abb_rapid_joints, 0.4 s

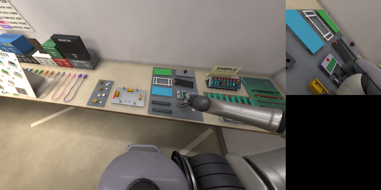R joints 152 70 2 134 39 48 -91, 415 -250 51, 0 0 -100, 99 -16 0, 18, tips 13 18 105, 13 61 106, 6 36 62, -8 34 56. Torso joints 763. Base. Head 2 58. Camera 119 1 597, 53 2 -85, 4 -100 0
MoveAbsJ [152.1,69.8,2.1,134.3,39.3,47.9,-91.5], vmax, fine, tool0;
g_MoveTo 17.8;
Set_thumb [12.8,18.2,104.6];
Set_index [13.0,60.8,105.8];
Set_middle [5.7,36.5,62.4];
Set_ring [-8.5,34.1,55.7];
Set_torso [762.7];
Set_base [0.0,0.0,0.0];
Set_head [2.4,57.9];

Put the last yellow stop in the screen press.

MoveAbsJ [144.9,70.0,5.9,132.8,35.0,47.6,-88.6], vmax, fine, tool0;
g_MoveTo 16.2;
Set_thumb [12.8,20.7,104.6];
Set_index [13.0,57.9,105.8];
Set_middle [5.7,36.5,62.5];
Set_ring [-8.5,34.1,55.8];
